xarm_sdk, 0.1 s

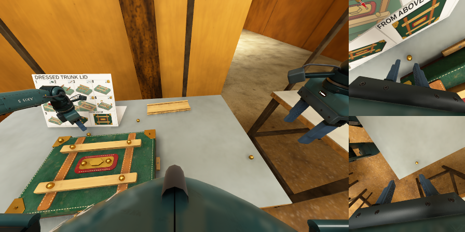R 310 -332 302, -1 0 -100, 98 -18 -1, 64. L 508 493 69, 0 -1 -100, -64 -77 1, 35. Base. Head 0 45. Camera 111 0 547, 71 0 -71, 0 -100 0
right.set_servo_cartesian([310.0, -332.4, 301.9, -179.4, 0.0, 79.9])
right.set_gripper_position(497)
left.set_servo_cartesian([507.7, 493.4, 69.1, 179.7, 0.0, -39.7])
left.set_gripper_position(270)
base.move(0.0, 0.0, 0.0)
head.move(0.1, 45.1)

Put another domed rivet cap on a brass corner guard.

right.set_servo_cartesian([310.3, -332.2, 302.0, -179.4, 0.0, 79.9])
left.set_servo_cartesian([510.3, 492.1, 54.5, 179.8, -0.3, -38.8])
base.move(0.0, -0.1, 0.0)
head.move(0.0, 45.1)
